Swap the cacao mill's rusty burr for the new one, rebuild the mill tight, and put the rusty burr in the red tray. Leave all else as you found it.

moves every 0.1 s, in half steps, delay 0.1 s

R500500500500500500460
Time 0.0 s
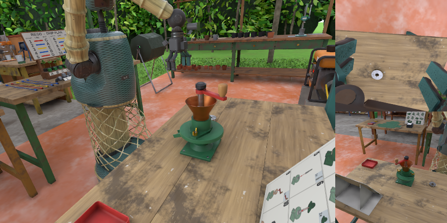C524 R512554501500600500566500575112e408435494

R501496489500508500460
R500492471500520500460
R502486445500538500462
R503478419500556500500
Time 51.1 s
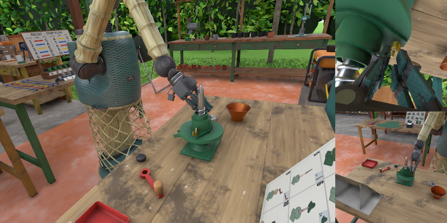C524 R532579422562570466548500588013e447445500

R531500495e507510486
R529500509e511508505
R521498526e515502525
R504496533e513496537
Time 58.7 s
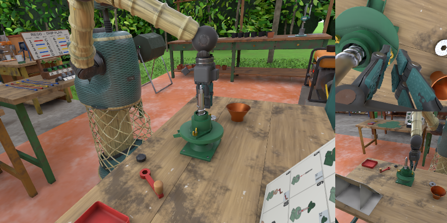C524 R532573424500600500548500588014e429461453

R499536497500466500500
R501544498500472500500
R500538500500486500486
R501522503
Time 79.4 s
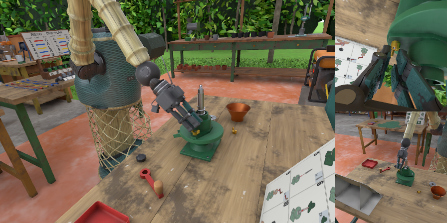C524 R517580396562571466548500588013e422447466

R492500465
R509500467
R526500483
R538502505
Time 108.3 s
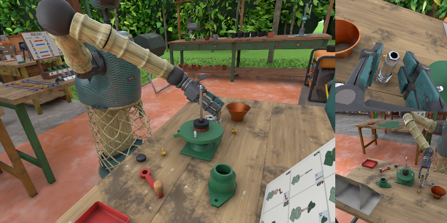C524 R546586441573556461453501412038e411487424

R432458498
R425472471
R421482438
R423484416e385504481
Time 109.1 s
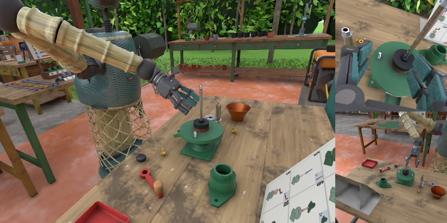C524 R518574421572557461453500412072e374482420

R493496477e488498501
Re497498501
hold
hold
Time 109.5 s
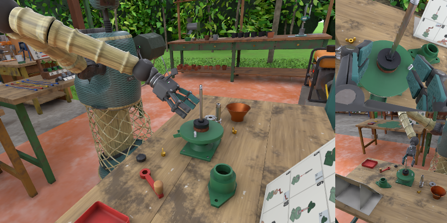C524 R516573415572558461452500412072e371482421

R514510493
R527522486
R538530481
R538528481
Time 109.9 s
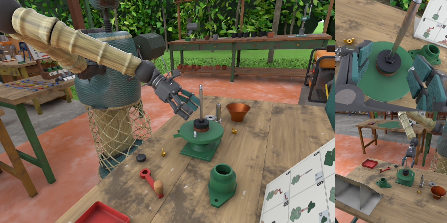C524 R519576413572558461452500412072e374483420

R535524483
R527518486
R514510493
hold
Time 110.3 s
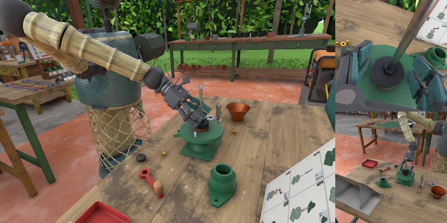C524 R527582409572558461452500412072e383487418

hold
R501500503500500500475
R502500501
hold
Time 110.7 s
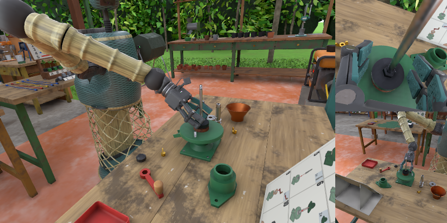C524 R527582409572558461452500412071e383487418

hold
hold
hold
R501478503
R501454503
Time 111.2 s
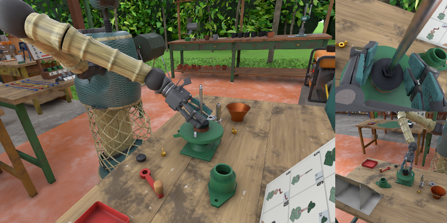C524 R527582408572558461452500412057e383487418

R500426504e483450525
R500410504
R500402504
R500396504
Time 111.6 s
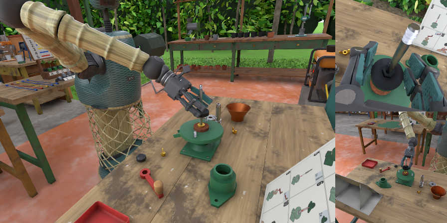C524 R527568408572558461452500412057e381477424

R500396504e488424558
R499396506
R498408508
R497422516
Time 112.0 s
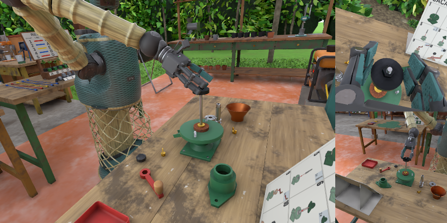C524 R528547408572557461452500412057e378461436

R492454531
R488492543e485494504
R484532561
R482564571
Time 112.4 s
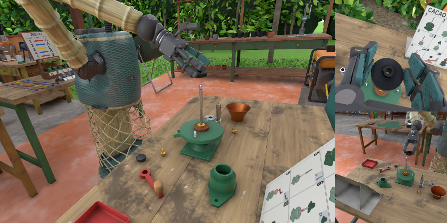C524 R526537415572558461452500412057e375453443

R482588571e506554450
R485606564e519568442
R486616553e528574440
R487616549e538576445
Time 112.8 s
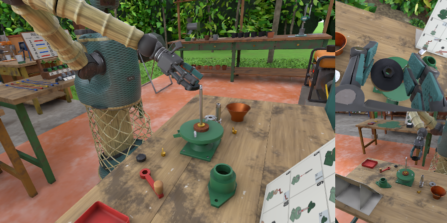C524 R522555430572558460452500412057e377464434

R487616549
R487618549
R488616548e553580459
R490606544e550580464
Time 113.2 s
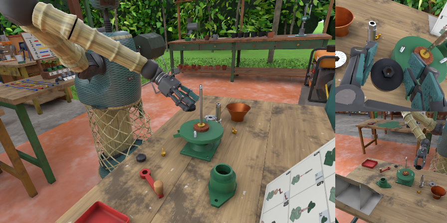C524 R519582440572558461452500412057e387480423

R491588533
R493570523
R496552513
R497536507
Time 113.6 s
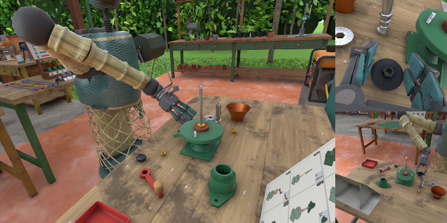C524 R517602448572557461452500412057e397495417

R498518504
hold
hold
R500500500500500500513
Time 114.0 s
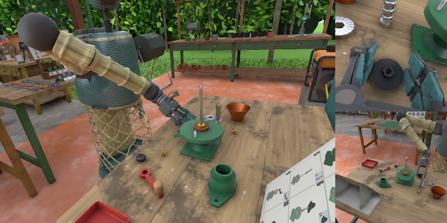C524 R517607449572558461452500412057e400498416

hold
hold
hold
hold
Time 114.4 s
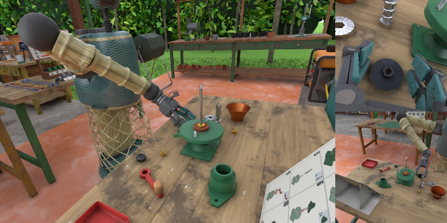C524 R517607449572558461452500412070e400498416

hold
R487490509
R472478517
R459466520e457482497
R456460519500500500503e449478500
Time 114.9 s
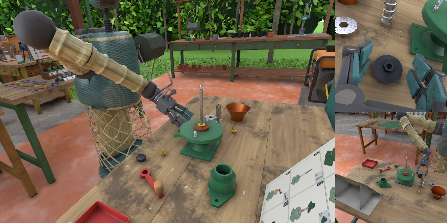C524 R512604451572558461452500412070e397497416

R470454499500500500503
R491448473
R510438447
R518432425
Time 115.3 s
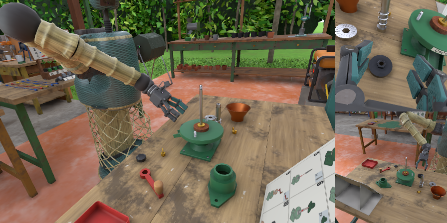C524 R508593448572558461452500412073e386490417

R523436409
R528446400e461474512
R529462403
R524476412
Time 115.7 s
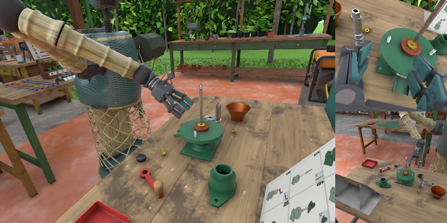C524 R513580428572558461452500412073e376482421

R518486435
R512490457
R506494478
hold
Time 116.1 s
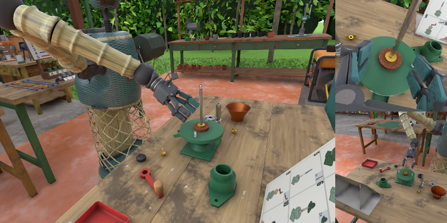C524 R517578415572558461452500412073e374480422

hold
hold
R513510495
R527522486
R536530480
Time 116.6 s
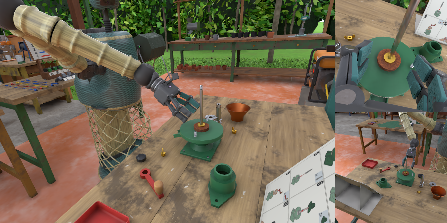C524 R518578414572558461452500412073e376481421

R538530481
R535524483
R527520486
R514512493
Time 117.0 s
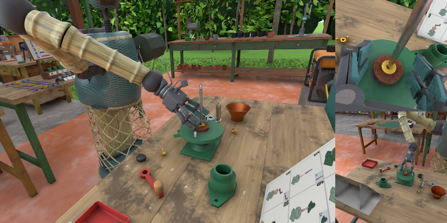C524 R526585410572558461452500412073e385485420

hold
hold
R501498503500500500474
hold
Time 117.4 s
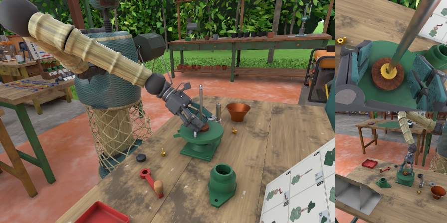C524 R527586409572558461452500412073e386486419

hold
hold
hold
hold
R501480503
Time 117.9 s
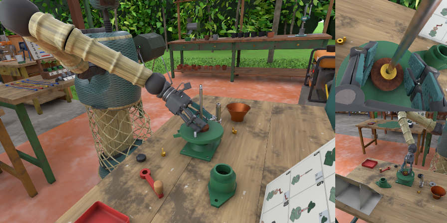C524 R527586408572558461452500412057e387486419

R501456503e487474514
R499430502e483454525
R499412502
R499404502
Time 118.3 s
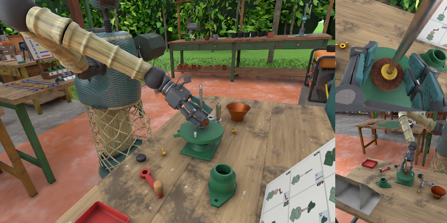C524 R527578409572558461452500412057e384480422

R501404503
R499404502
R500404500
R500406500e497426567
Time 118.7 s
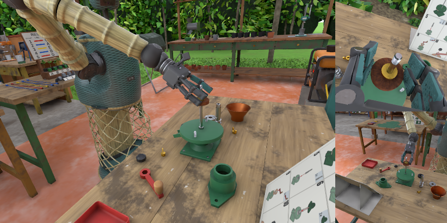C524 R527557409572558461452500412057e382463434

R500410500e499428571
R495428493
R487450481
R476482462
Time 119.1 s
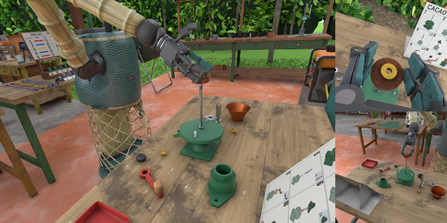C524 R527538408572558461452500412057e381447449

R466514446
R462546435
R462574435
R469598445
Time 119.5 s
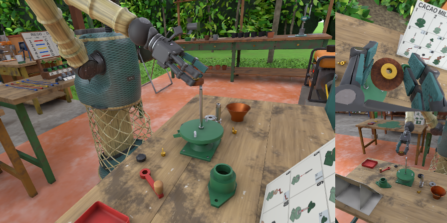C524 R520540397572558461452500412057e377449448

R474608457
R474612461e460622408
R475610464
R476612462
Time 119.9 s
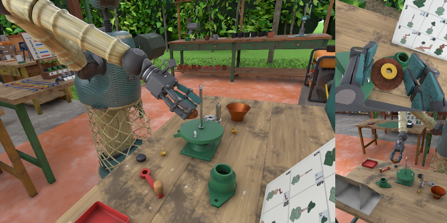C524 R514564386572558461452500412057e369472427

R476612462
R477608465
R478600467
R483582476
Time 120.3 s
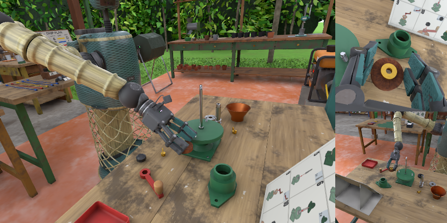C524 R509589378572558461452500412057e364495415

R490564489
R495546496e486560482
R498534499e483556485
R498518499
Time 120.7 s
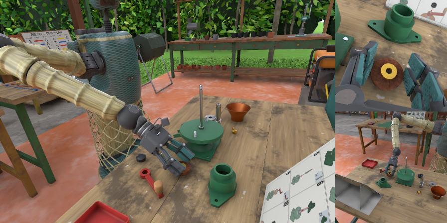C524 R506605374572558461452500412057e362510409

hold
hold
hold
hold
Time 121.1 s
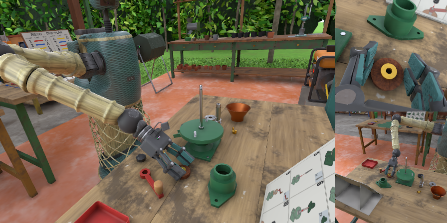C524 R506608373572558461452500412057e361514408

R499500502500500500513
hold
hold
hold
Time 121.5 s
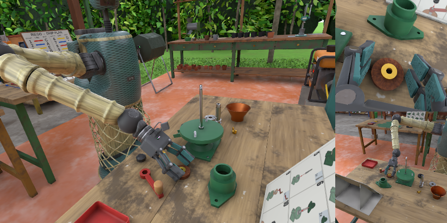C524 R506608374572558461452500412070e361514408

hold
hold
R487488509
R471476519
R456460528
